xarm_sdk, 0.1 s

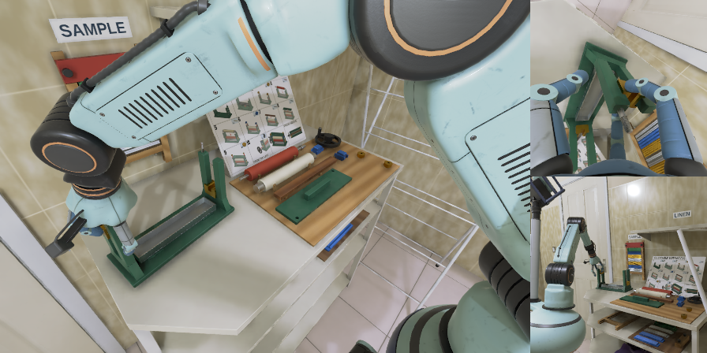R 529 358 151, 39 5 -92, 91 11 39, 50, tips 0 -56 146, 20 7 146, -21 8 146. Base. Camera 102 371 524, 57 -56 -60, -68 -73 3
arm.set_servo_cartesian([529.0, 357.7, 151.5, 157.1, -0.1, 97.0])
arm.set_gripper_position(302)
arm.move_thumb(0.0, -55.9, 146.4)
arm.move_index(20.2, 7.2, 145.8)
arm.move_middle(-20.7, 8.0, 146.1)
base.move(0.0, 0.0, 0.0)

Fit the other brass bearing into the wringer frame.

arm.set_servo_cartesian([528.9, 356.6, 134.9, 148.0, -0.4, 97.1])
arm.set_gripper_position(211)
arm.move_thumb(0.0, -56.1, 146.4)
arm.move_index(7.2, 5.7, 141.2)
arm.move_middle(-7.8, 5.8, 141.5)
base.move(0.0, -0.1, 0.0)
